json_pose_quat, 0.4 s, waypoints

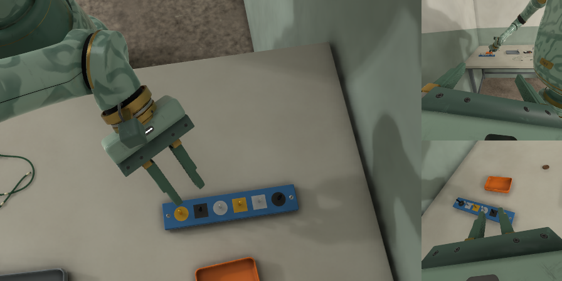R 313 -607 70, 30 -72 -62, -93 -38 0, 28. L 358 108 234, -7 -99 -8, -96 9 -26, 110. Camera 325 -744 658, 7 31 -95, 96 -27 -2
{"right": {"position": [0.313, -0.607, 0.070], "rotation": [0.241, 0.748, -0.502, 0.362], "gripper": 0.028}, "left": {"position": [0.358, 0.108, 0.234], "rotation": [0.433, 0.426, -0.599, 0.522], "gripper": 0.110}}

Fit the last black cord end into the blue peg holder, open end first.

{"right": {"position": [0.300, -0.577, 0.118], "gripper": 0.060}}
